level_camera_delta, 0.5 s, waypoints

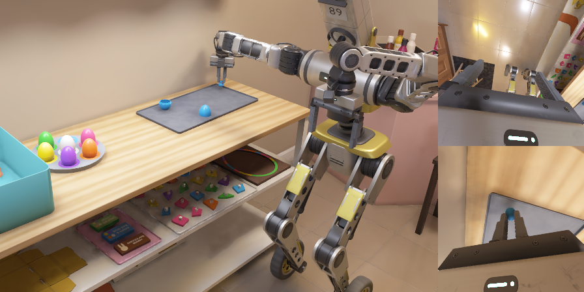R 52 831 2278, 0 100 0, 98 0 -20, 15. L 318 554 1148, 0 100 0, -72 0 69, 110. Base. Camera 882, 2 46 89, 100 -5 0

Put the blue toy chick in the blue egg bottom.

R435451427500499500498 L500500500
